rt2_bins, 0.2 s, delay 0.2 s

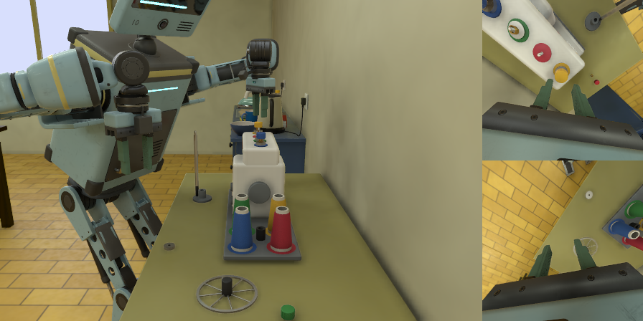R 383 -355 278, 0 -1 -100, 24 97 -1, 44. L 386 251 315, 0 0 -100, -87 50 0, 37. Base. Camera 968 -958 517, -46 85 -27, 88 48 0

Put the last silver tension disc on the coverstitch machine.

0 122 150 99 127 128 138 152 130 155 133 127 130 102 168 128 128 128
